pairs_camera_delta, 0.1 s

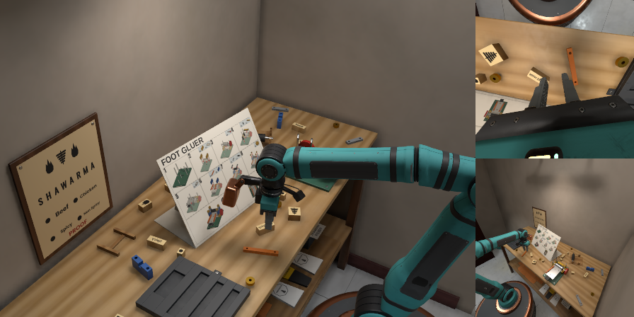R 96 191 1487, -1 81 59, -20 58 -79, 28. Base. Camera 1110, 2 -81 -58

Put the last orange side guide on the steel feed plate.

position x=-22 y=+38 z=-16 rotation rx=-0.5 ry=-2.1 rz=-1.0 | base forward=+0 left=+0 turn_left=+0.0
